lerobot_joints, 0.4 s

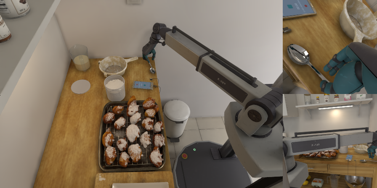R joints 59 89 257 22 -84 -77, 475 -607 51, -24 -7 -97, 93 26 -25, 18, tips 15 31 122, 24 64 123, 6 64 123, -9 31 78, -19 32 70. Torso joints 683. Camera 601 432 897, -4 -65 -76, -100 5 1
{"j1.pos": 59.5, "j2.pos": 89.2, "j3.pos": 257.5, "j4.pos": 21.7, "j5.pos": -83.5, "j6.pos": -76.8, "grip.pos": 20, "thumb_x.pos": 15.4, "thumb_y.pos": 31.0, "thumb_z.pos": 122.4, "index_x.pos": 23.5, "index_y.pos": 64.1, "index_z.pos": 122.9, "middle_x.pos": 6.4, "middle_y.pos": 64.2, "middle_z.pos": 122.8, "ring_x.pos": -8.9, "ring_y.pos": 31.1, "ring_z.pos": 78.0, "little_x.pos": -18.5, "little_y.pos": 32.2, "little_z.pos": 70.5, "t1.pos": 682.9}

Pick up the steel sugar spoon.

{"j1.pos": 59.6, "j2.pos": 86.9, "j3.pos": 259.7, "j4.pos": 22.0, "j5.pos": -81.6, "j6.pos": -78.0, "grip.pos": 19, "thumb_x.pos": 15.4, "thumb_y.pos": 31.1, "thumb_z.pos": 122.4, "index_x.pos": 23.2, "index_y.pos": 64.2, "index_z.pos": 123.0, "middle_x.pos": 6.4, "middle_y.pos": 64.1, "middle_z.pos": 123.0, "ring_x.pos": -9.0, "ring_y.pos": 30.8, "ring_z.pos": 77.4, "little_x.pos": -17.8, "little_y.pos": 32.5, "little_z.pos": 70.8, "t1.pos": 682.9}
